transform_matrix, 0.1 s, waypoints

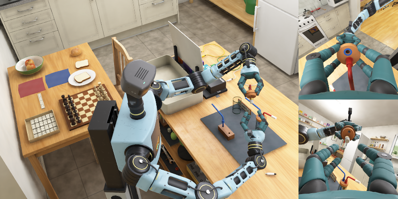R 551 141 309, 3 91 41, 93 -17 32, 41, tips 19 -28 131, 19 29 131, -19 27 131, -19 -27 131. L 544 226 377, 0 -89 -45, -98 10 -20, 34, tips 19 26 131, 19 -25 130, -19 -24 130, -19 26 131. Base. Camera 353 -1015 1394, -18 75 -64, 98 12 -13
right matrix: -0.360 0.932 0.032 0.551 -0.372 -0.175 0.912 0.141 0.856 0.316 0.409 0.309; gripper: 0.041; thumb: 0.019 -0.028 0.131; index: 0.019 0.029 0.131; middle: -0.019 0.027 0.131; ring: -0.019 -0.027 0.131
left matrix: -0.221 -0.975 0.003 0.544 -0.438 0.096 -0.894 0.226 0.871 -0.199 -0.449 0.377; gripper: 0.034; thumb: 0.019 0.026 0.131; index: 0.019 -0.025 0.130; middle: -0.019 -0.024 0.130; ring: -0.019 0.026 0.131
base: 0.000 0.000 0.000

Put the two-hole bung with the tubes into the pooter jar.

right matrix: -0.360 0.932 0.029 0.550 -0.372 -0.172 0.912 0.116 0.856 0.318 0.409 0.298; thumb: 0.019 -0.029 0.131; middle: -0.019 0.028 0.131; ring: -0.019 -0.027 0.130
left matrix: -0.091 -0.994 0.055 0.540 -0.600 0.011 -0.800 0.285 0.794 -0.106 -0.598 0.372; gripper: 0.020; thumb: 0.018 0.010 0.126; index: 0.022 0.002 0.119; middle: -0.015 0.003 0.119; ring: -0.015 -0.003 0.119
